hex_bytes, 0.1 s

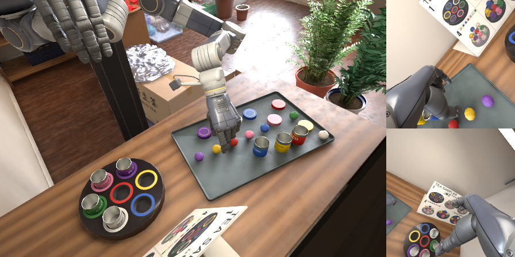R -173 155 364, 0 100 0, 49 0 -87, 96, tips 15 -12 123, 21 106 124, 4 106 125, -13 107 122, -28 104 102. L 36 518 434, 0 100 -3, -32 3 95, 38, tips 15 -11 124, 15 -83 125, 6 -44 74, -10 -40 66, -22 -39 59. Base. Camera 624, -5 73 69, 100 8 0

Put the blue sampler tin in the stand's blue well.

8008008008008008000008008008008008008008008008008008008008008008006DB7D78007FF80479C9B0800800800800800800800800800800800800800800800800800800
